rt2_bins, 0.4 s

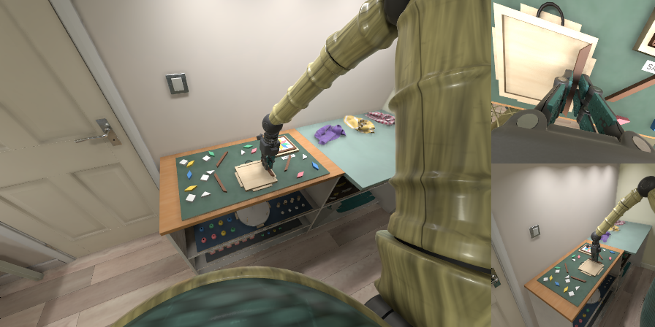R 720 -209 72, 0 1 -100, 21 -98 0, 13. Base. Camera 132 -13 643, 73 -10 -68, -14 -99 0

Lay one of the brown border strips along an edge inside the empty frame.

0 128 127 124 128 128 128 232 128 128 128
